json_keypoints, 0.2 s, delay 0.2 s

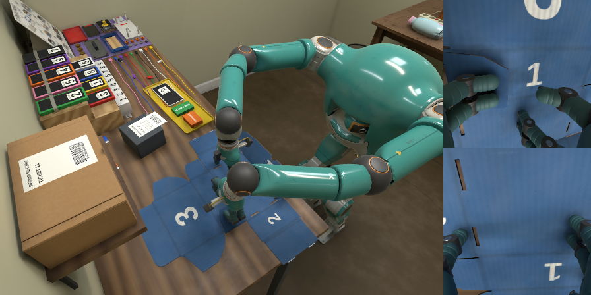R 617 -63 18, 1 0 -100, 0 100 0, 119, tips 0 -68 146, 12 68 147, -12 67 147. L 689 24 28, 0 -34 -94, 0 -94 34, 38, tips 0 29 129, 12 -27 131, -12 -27 132. Base. Camera 905 374 739, -35 -57 -75, -84 54 -2
{"right": {"points": [616.3, -63.6, 137.7, 616.7, -132.8, 17.6, 617.2, 6.0, 17.8], "thumb": [0.0, -68.4, 145.8], "index": [11.5, 67.6, 146.5], "middle": [-11.5, 67.4, 146.7]}, "left": {"points": [688.8, 64.9, 140.8, 689.1, -3.6, 38.0, 689.2, 51.2, 18.0], "thumb": [0.0, 28.6, 129.3], "index": [11.5, -26.7, 130.5], "middle": [-11.5, -26.9, 131.5]}, "base": [0.0, 0.0, 0.000]}

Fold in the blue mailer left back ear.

{"right": {"points": [616.9, -63.6, 125.2, 616.9, -124.8, 4.9, 616.8, -1.3, 5.5], "thumb": [0.0, -59.9, 147.8], "index": [11.5, 64.6, 147.5], "middle": [-11.5, 66.9, 147.5]}, "left": {"points": [691.5, 67.3, 146.1, 691.8, 6.9, 39.3, 691.9, 56.5, 23.8], "thumb": [0.0, 23.1, 128.3], "index": [11.5, -24.2, 129.4], "middle": [-11.5, -23.2, 129.7]}}
